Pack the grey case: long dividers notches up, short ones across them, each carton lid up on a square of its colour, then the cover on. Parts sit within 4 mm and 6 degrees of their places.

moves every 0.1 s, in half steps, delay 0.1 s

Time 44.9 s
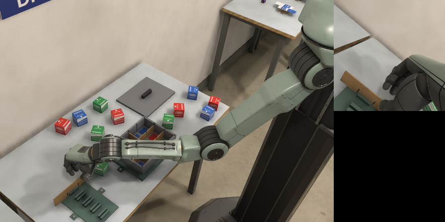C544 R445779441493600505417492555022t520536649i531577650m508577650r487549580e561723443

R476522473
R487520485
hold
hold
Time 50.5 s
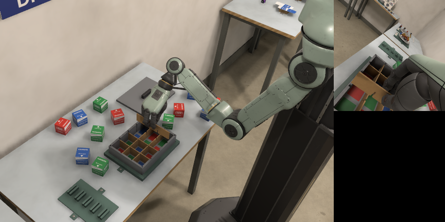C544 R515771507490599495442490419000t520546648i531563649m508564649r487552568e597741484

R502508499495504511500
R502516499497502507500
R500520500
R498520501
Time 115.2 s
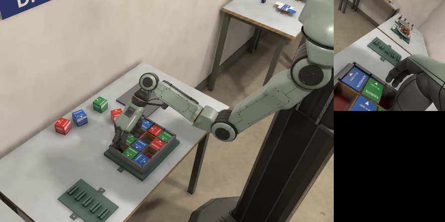C544 R489776492497600502434500425068t519513649i531600650m508599650r487549576e582736481

R468498595506526505500r500500502
R467500594508528504500
R467502594508528504500
R467504594508526504500
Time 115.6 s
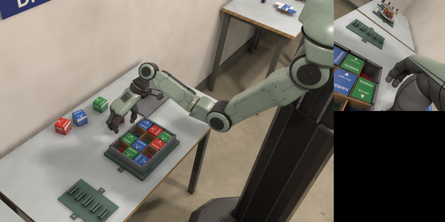C544 R483776511496600506422500438068t520513649i531600650m508599650r487548579e579732487

R468510592506526505500
R471516583506522505500
R475522570505516504500
R484524546504510502500
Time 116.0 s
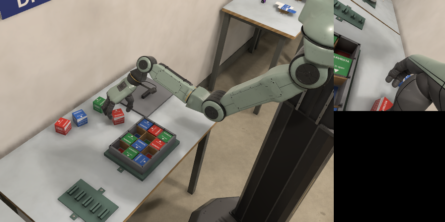C544 R475778533495599511411500455068t520513649i531600650m508599650r487549579e573724496

R492522523
R497514507
R498504501
hold
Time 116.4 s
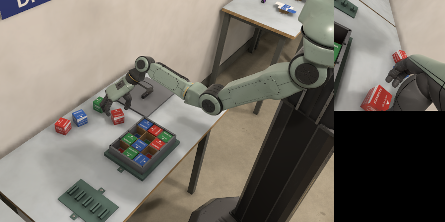C544 R474782538495599512409500458068t520513649i531600650m508599650r487549579e572723498

hold
R502508499t500502500i500498500m500498500
R502520499t500505500i500495500m500495500
R502526499t500505500m500495500
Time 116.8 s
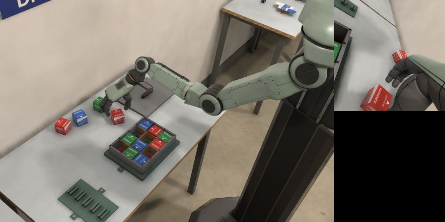C544 R474783538494599512409500458067t520513649i531599650m508599650r487549579e572723498

R500526500t500505500i500495500m500495500
R500522500501500502500t500504500i500495500m500495500
R500516500t500504500i500495500m500495500
Rt500504500i500495500m500495500
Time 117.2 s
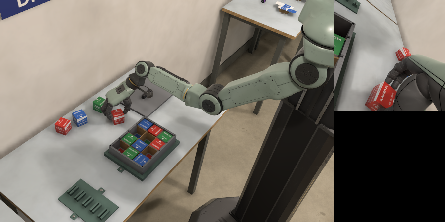C544 R474789538494599513409500458053t520520649i531592650m508591650r487549579e572723498

Rt500504500i500495500m500495500
Rt500499500i500495500m500495500
Rt500501500i499500500m500499500
R502498499t500507499i499499500m500499499r500500499
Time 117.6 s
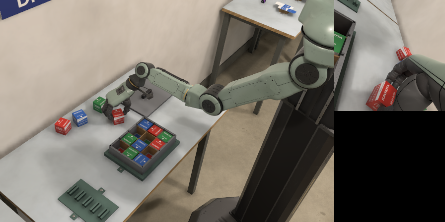C544 R474789538494599513409500458048t520520649i531587650m508587650r487549579e572723498

R502486499t500512498i499498499m500498498r500500496
R500468497i500496499m500496498
R507446490500498500500t500510499i500494499m499494499r500500496
R518430477498494501500r500500497
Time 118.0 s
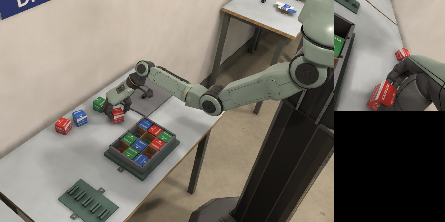C544 R474786537494599513409500458046t520523648i530588650m509588649r487549576e573723497

R532430459498488501500r500500497
R545440443497480502500r500501497
R554458428495476504500
R558474423495476504500r500501497
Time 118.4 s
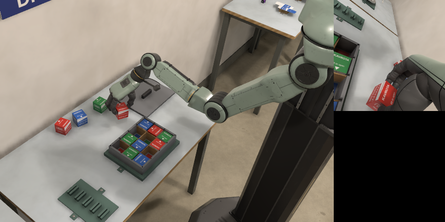C544 R480772529491599511414498450045t519522649i531587650m508587650r487549572e578729493

R561486421494476502500
R561492421494476502500t501511498r500501497
R561498421494476502500
R560502419494476502500
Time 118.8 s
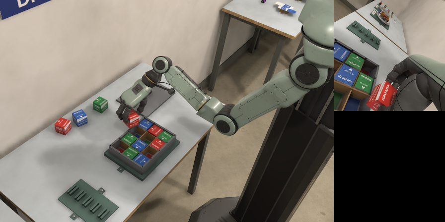C544 R495767510485599506426493434045t519523649i531587650m508587650r487550568e591739483

R560504419495476504500
R561506421495476504500
R556506427496480501500
R547508439497488500500
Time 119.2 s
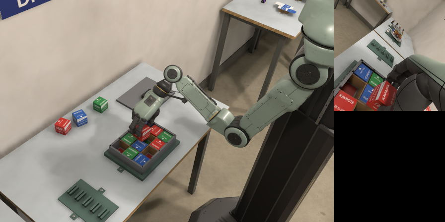C544 R508768492482598501439489422045t520523648i531587650m508587650r487551568e602745474

R533510456497494500500
R520512473
R509508486
hold
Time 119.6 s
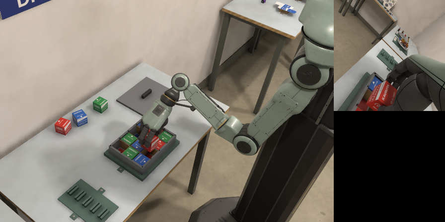C544 R514770484482598499442488420045t520523648i531587650m508587650r487551568e607746470

hold
hold
R500510503498498501500
R500522503497496502500
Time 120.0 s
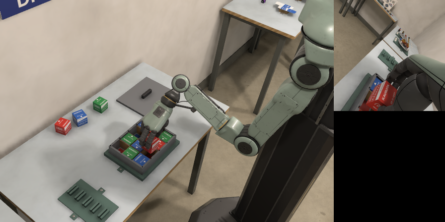C544 R514771483482598498442488420045t520523648i531587650m508587650r487551568e607746470

R498524501
R499520498
R505518496
R508516494
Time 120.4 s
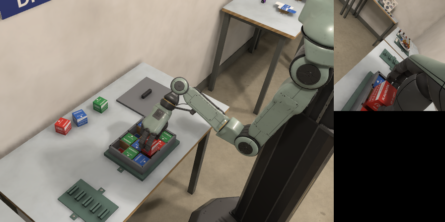C544 R514775483481598497443486419045t520523648i531587650m508587650r487551568e608747470

R506512498
R504508502
R502508503503500498500
R499508498505500496500
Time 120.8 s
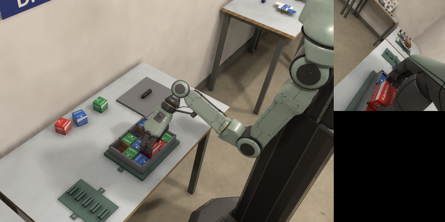C544 R515778483481598497443486419045t520523648i531587650m508587650r487551568e610747469

R494510495511500495500
R493512493514500492500
R494508495508500494500
hold
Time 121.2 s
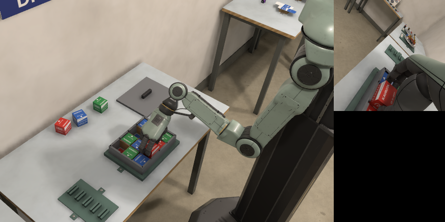C544 R514781482486599505443496418045t520523648i531587650m508587650r487551568e608747468

hold
hold
R502504499502500499500t500505499i500497499m500497499
R499508498503500498500t500501500i500499500m500499500
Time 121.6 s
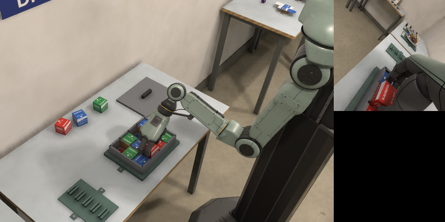C544 R514781482486599505443496418045t520523648i531587650m508587650r487551568e608747468

R498508497503500498500t500499500i500501500m500501500
R499506498
R500504500i500501500m500501500
R500500500t500499500i500502500m500502500
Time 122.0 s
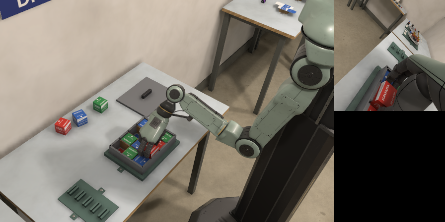C544 R514782482488599507443498418049t519521648i531588650m508588650r487551568e608747468

R500490500t500495500i500506500m500505500r500500501
R498476501t500491500i500511500m500509500r500498506
R490460507i500510500m500509500r500499506
R481454514t500496500i500505500r500499507
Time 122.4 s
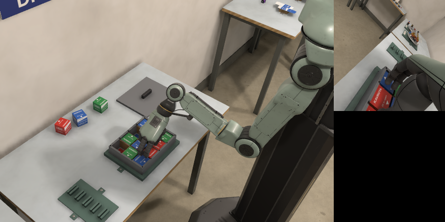C544 R513779482488599507443498418063t519514648i531597650m508596650r487549571e606746469

R476470518r500499506
R477488516r500499505
R487498509
hold
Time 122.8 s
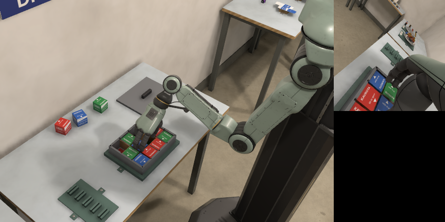C544 R509773486488599507443498418069t519512648i531600650m508599650r487548579e600745472

Rt500501500
hold
hold
B506500500
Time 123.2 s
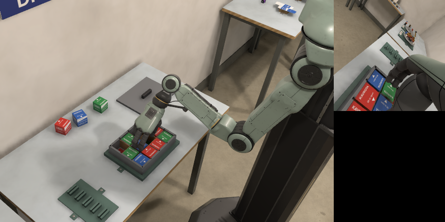C544 R509773486488599507443498418068t519512648i531600650m508599650r487548579e601745472

B517500500
R498500497 B528500500
R494502495502500499500 B538500500
B546500500
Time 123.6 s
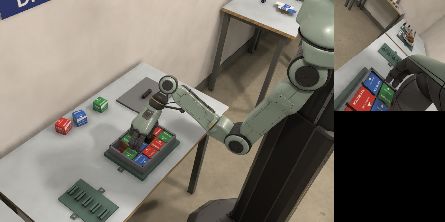C544 R504773482487599506443498418068t519512648i531600650m508599650r487548579e595745468

B552500500
B555500500
B556500500
B555500500
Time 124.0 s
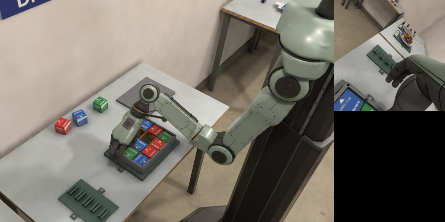C544 R483773466488599507443499418068t519513648i531600650m508599650r487548579e573745450

B550500500
B543500500
B535500500
R504498502 B525500500
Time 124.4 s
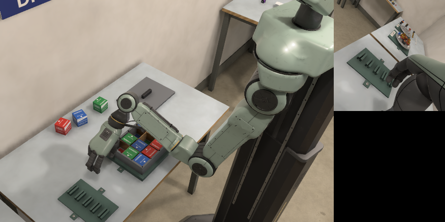C544 R467774453488599507443499418068t519513648i531600650m508599650r487548579e558745438

B513500500
hold
hold
hold
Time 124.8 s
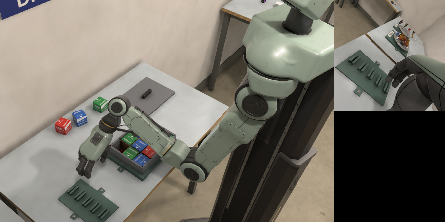C544 R463773450488599507443499418068t519513648i531600650m508599650r487548579e555745436

hold
hold
hold
hold
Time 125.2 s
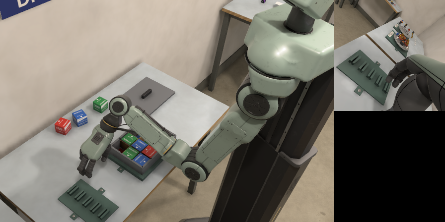C544 R463773450488599507443499418068t519513648i531600650m508599650r487548579e555745436

hold
R487500519500502500500
R471500538500506500500
R460500554500516500500
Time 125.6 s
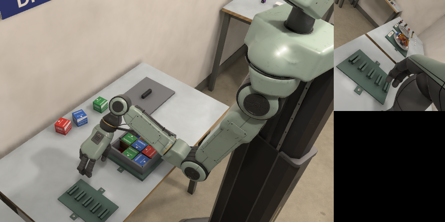C544 R462773452488599507442499418068t519513648i531600650m508599650r487548579e554744437

R456500562500526500500
R457498561500532500500
R460498554500536500500
R462498553503536500500
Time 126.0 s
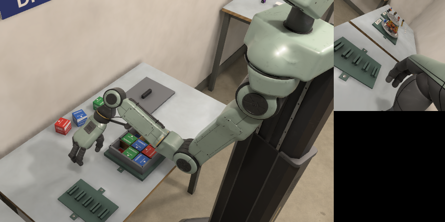C544 R452773466490599509427499432068t519513648i531600650m508599650r487548579e547740443

R462500553503536500500
R462500553501536502500
R462500553501538502500
R462498553501536502500
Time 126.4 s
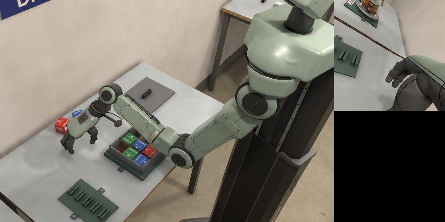C544 R444774478494599511411499455068t519513648i531600650m508599650r487548579e542738446

R462498550501536502500
R460500551503536500500
R460500551503536500500
R462500553501536502500
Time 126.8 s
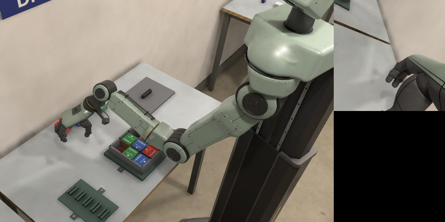C544 R436774488497599513403500477068t519513648i531600650m508599650r487548579e538735449

R462502553501536502500
R462504553503536500500
R460504551503536500500
R460506551501536502500
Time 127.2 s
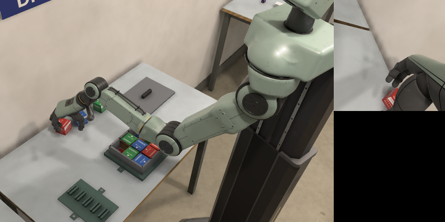C544 R427774501501599513400500508068t519513648i531600650m508599650r487548579e529728453

R462510553501536502500
R462516550501530502500
R464522549503524500500
R473524537503516500500
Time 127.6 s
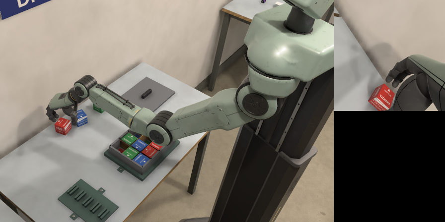C544 R419778513505599512405500532068t519513648i531600650m508599650r487548579e520719458

R482526520
R491518509
R498506501
R502500499
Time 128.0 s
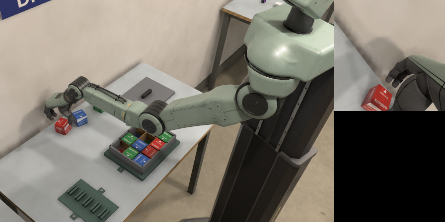C544 R416782517505599513407500536068t519513648i531600650m508600650r487548579e516715460

hold
Rt500501500i500499500m500499499
R498508501t500505500i500496500m500495499
R498516501500498500500i500495500m500495500
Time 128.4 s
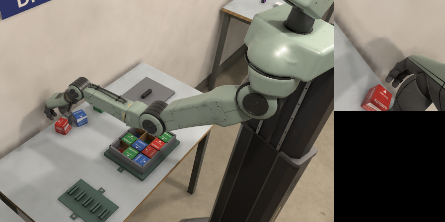C544 R416782517505599513407500536067t519513648i531599650m508599650r487548579e516715460

R500524500t500505500i500495500m500495500
R500528500500498500500t500504500i500495500m500495500
R500524500t500504500i500495500m500495500
R500516500t500504500i500495500m500495500
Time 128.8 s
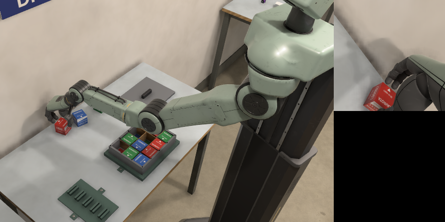C544 R416787517505599513406500535055t519519648i531593650m508593650r487548579e516714461

R500510500t500504500i500495500m500496500
Rt500504500i500495500m500495500
Rt500499500i499500500m501500500
Rt500504500i500499500m500499500
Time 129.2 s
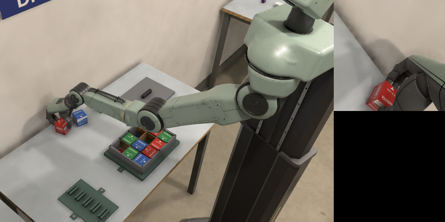C544 R415789517505599513406500535048t519521649i530588650m508588650r487548579e515713461

Rt501508499i500497499m500498499r500501497
R502490499t501511498i500496499m500496498r500500496
R502474499m500496499
R508454497t500510499i499494500m500494499r500500497
R519442491500502500500i499494499r500500497
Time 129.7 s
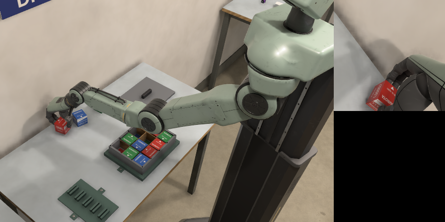C544 R416787517505599513406500535046t520523648i531588650m508588649r487548576e516714461

R528440487r500500497
R539448482500504500500r500501497
R551458478499508498500r500501497
R560466474499508498500
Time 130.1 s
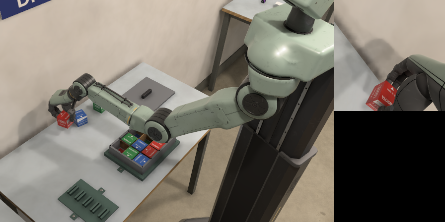C544 R423774514504599513407499537045t519522649i530587650m508587650r487549571e525725455

R572472470499510498500r500501497
R583480464499512498500
R591486461499512498500
R595494458499512498500r500502499
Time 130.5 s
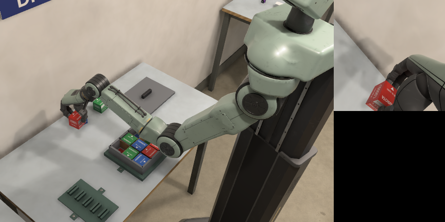C544 R439768507505599512411499545045t519522649i530587650m508587650r487550568e539736447

R598498458500512497500
R598502458500512497500
R598504458498512497500
R598506458498512497500
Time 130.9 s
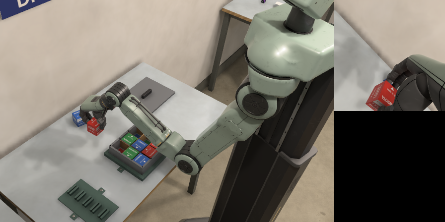C544 R461767497506599512415499552045t519522649i530587650m508587650r487552567e556745437

R591508461499510498500
R581510466500508497500
R558512475
R535514484
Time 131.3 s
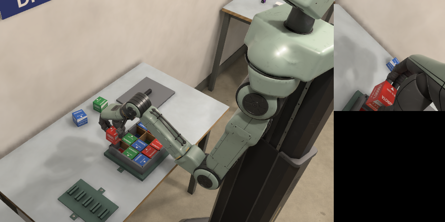C544 R478769490507599512418499558045t519522649i530587650m508587650r487552567e568748430

R515510494
hold
R500500500
hold
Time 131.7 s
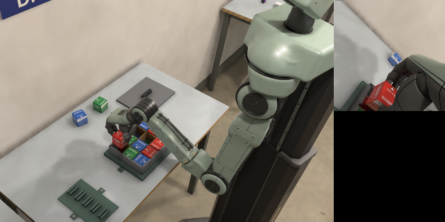C544 R483771488508599512419500558045t519522649i530587650m508587650r487552567e573749427

hold
R501510502
R503520500502500499500
R503524500
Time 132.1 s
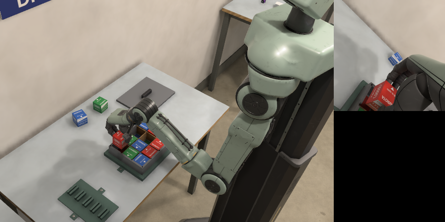C544 R483773488509599512419500558045t519522649i530587650m508587650r487552567e573749427

R500520500
R496516498
R490512497
R492510499
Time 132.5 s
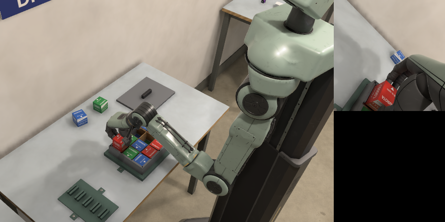C544 R482777488509599512419500558045t519522649i530587650m508587650r487552567e574749426

R497512500
R502516499
R503518500t501511498i500496500m499495499
R503510500
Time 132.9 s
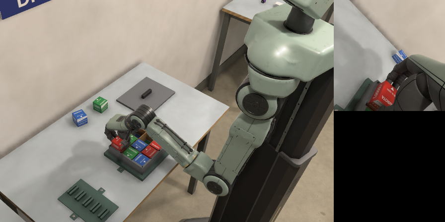C544 R482780488509599512419500558045t519522649i530587650m508587650r487552567e575749426

hold
hold
R500502500t500505499i500497499m500497499
Rt500501500i500499500m500499500
R500502500t500499500i500501500m500501500
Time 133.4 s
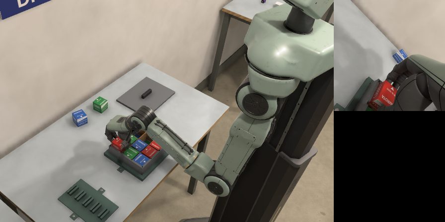C544 R482781488509599512419500558046t520523648i531587650m508587650r487552567e575749426

R500504500
Ri500502500m500501500
R503502500t500499500i500503500m500502500
R501492502t500496500i500507500m500505500
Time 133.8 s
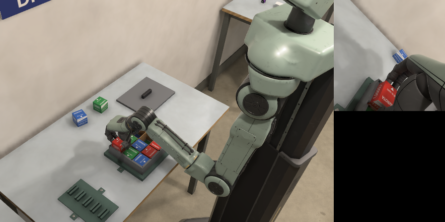C544 R482781488508599512419499558049t519521649i531588650m508589650r487552567e576749425

R496480505t500492500i500512500m500508500r500498505
R474474522498502501500t500492500i500510500m500509500r500496508
R452478542498504501500t500496500i500505500r500497508
R433486561497508502500r500499506
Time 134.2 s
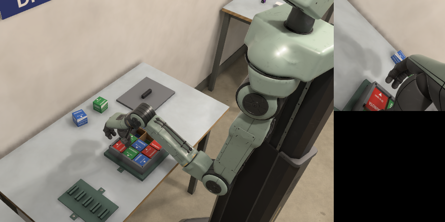C544 R480777490508599512419500559065t519514649i531599650m508597650r487550572e572749428

R422494569494514505500r500500504
R419496572495516506500r500500503
R420496570496514508500
R420498570495514506500
